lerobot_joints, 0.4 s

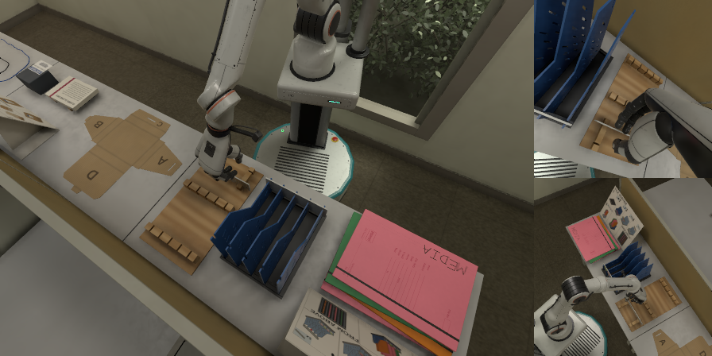R joints 21 23 116 -22 37 5, 505 -179 141, -44 11 -89, 79 -43 -44, 20, tips 21 45 177, 34 87 178, 9 87 178, -14 57 94, -30 55 84. Torso joints 564. Base. Camera 929 84 874, -47 -17 -86, -25 97 -5
{"j1.pos": 20.9, "j2.pos": 22.5, "j3.pos": 115.8, "j4.pos": -22.0, "j5.pos": 37.2, "j6.pos": 4.7, "grip.pos": 15, "thumb_x.pos": 20.9, "thumb_y.pos": 45.4, "thumb_z.pos": 176.5, "index_x.pos": 33.9, "index_y.pos": 87.2, "index_z.pos": 178.0, "middle_x.pos": 9.3, "middle_y.pos": 86.7, "middle_z.pos": 177.7, "ring_x.pos": -13.7, "ring_y.pos": 57.1, "ring_z.pos": 94.0, "little_x.pos": -30.0, "little_y.pos": 55.3, "little_z.pos": 84.5, "t1.pos": 563.6, "forward.pos": 0.0, "left.pos": 0.0, "turn_left.pos": 0.0}

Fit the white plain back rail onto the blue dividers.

{"j1.pos": 14.2, "j2.pos": 23.5, "j3.pos": 119.5, "j4.pos": -57.4, "j5.pos": 37.2, "j6.pos": 35.4, "grip.pos": 15, "thumb_x.pos": 21.0, "thumb_y.pos": 45.3, "thumb_z.pos": 176.5, "index_x.pos": 33.9, "index_y.pos": 87.2, "index_z.pos": 177.9, "middle_x.pos": 9.3, "middle_y.pos": 86.8, "middle_z.pos": 177.6, "ring_x.pos": -13.6, "ring_y.pos": 56.9, "ring_z.pos": 93.6, "little_x.pos": -29.7, "little_y.pos": 55.2, "little_z.pos": 84.3, "t1.pos": 563.6, "forward.pos": 0.0, "left.pos": 0.0, "turn_left.pos": 0.0}
